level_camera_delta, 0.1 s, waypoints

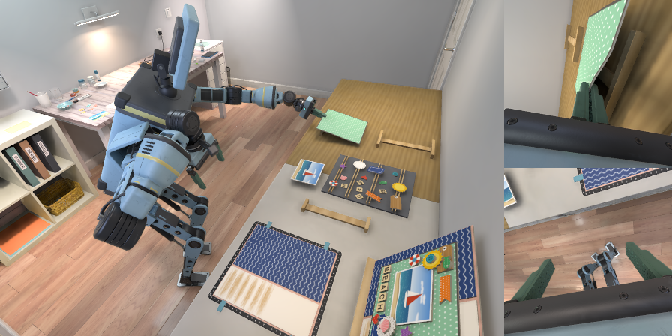R -171 573 696, 21 97 13, -45 22 -87, 110. L 332 748 1321, 83 34 -43, -30 94 16, 1. Base. Camera 819, -4 63 77, 100 7 0

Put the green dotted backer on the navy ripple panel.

R500500500500498500500 L493456502495501492499 B500500500
